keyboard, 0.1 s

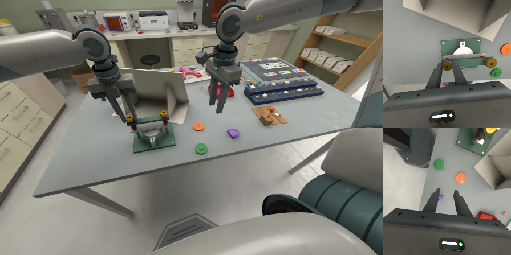R 96 319 404, 0 100 0, -42 0 91, 44. L -250 356 374, 0 100 0, 95 0 31, 31. Camera 503, 0 74 67, 100 0 0

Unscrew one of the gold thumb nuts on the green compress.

L> q12 x8
